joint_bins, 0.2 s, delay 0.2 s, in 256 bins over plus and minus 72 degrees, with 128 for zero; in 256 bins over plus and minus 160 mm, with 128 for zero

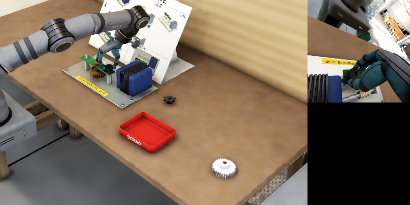R joints 26 64 36 43 -9 108 -139, 512 -56 81, 0 0 -100, -76 65 0, 23, tips 13 21 104, 20 57 105, 5 56 105. Torso joints 535. Base. Camera -460 -1306 1058, 56 58 -58, 73 -68 2

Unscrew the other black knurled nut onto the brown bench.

143 113 128 155 145 99 156 85 128 126 128 128 129 128 128 129 128 128 128 128 128
